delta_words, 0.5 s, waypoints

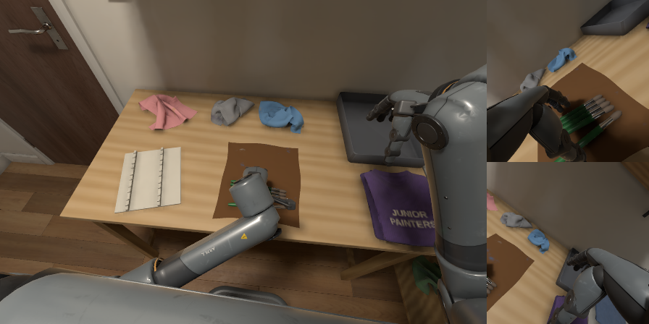R 285 342 304, 0 100 0, 14 0 99, 96, tips 17 -13 122, 29 106 123, 6 107 125, -18 107 121. L 44 605 310, 0 100 0, -12 0 -99, 82, tips 17 2 124, 28 -95 125, 6 -96 125, -17 -96 121. Base. Head 8 55. Camera 650, 0 82 57, 100 0 0

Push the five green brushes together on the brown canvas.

R right 0 L left 1 down 1 away 4 tipaway 0 open 14t500510498i501489499m500489500r499489500 B500500500
